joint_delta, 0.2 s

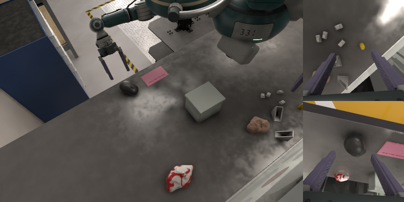R joints -37 67 56 57 101 -94 -99, 207 -524 88, 43 39 -82, -75 65 -8, 80. L joints 45 77 -41 141 88 -100 60, 215 254 114, 0 0 -100, 0 100 0, 80. Torso joints 690. Camera 756 -179 781, -51 -19 -84, -21 97 -10

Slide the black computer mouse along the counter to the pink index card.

R472528593468481428499500 L500500500500500499500500
